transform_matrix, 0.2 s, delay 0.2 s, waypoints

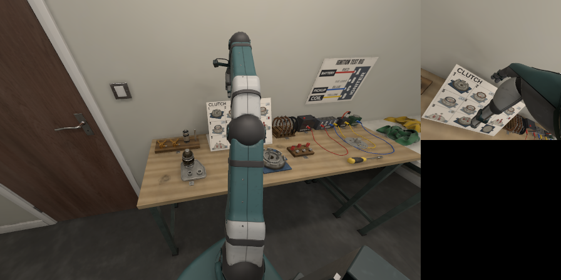R 584 -339 355, 0 0 -100, 83 -56 0, 96, tips 15 -12 123, 21 106 124, 4 106 125. Base. Head -32 37. Camera 14 127 592, 68 -42 -60, -53 -85 0
matrix: 0.565 0.825 0.000 0.584 0.825 -0.565 0.001 -0.339 0.001 -0.001 -1.000 0.355; gripper: 0.096; thumb: 0.015 -0.012 0.123; index: 0.021 0.106 0.124; middle: 0.004 0.106 0.125
base: 0.000 0.000 0.000
head: -0.557 0.647

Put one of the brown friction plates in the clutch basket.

matrix: 0.563 0.826 0.002 0.583 0.826 -0.563 0.002 -0.339 0.003 0.000 -1.000 0.355
base: 0.000 0.000 -0.303
